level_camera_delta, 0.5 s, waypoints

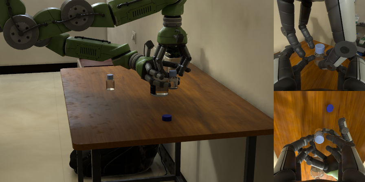R 111 352 1455, -1 100 0, -97 -1 -26, 36, tips 19 -26 146, 18 26 147, -18 26 147, -18 -26 147. L 116 371 1438, 70 17 -70, -71 0 -71, 115, tips 18 66 147, 18 -65 146, -18 -21 145, -18 22 144. Camera 481, 0 28 96, 100 1 0

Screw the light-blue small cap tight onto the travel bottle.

R499500501500500500481t500510501i500491500m500489500r500509500 L500500500500500500499i500501500m500515495r500484495
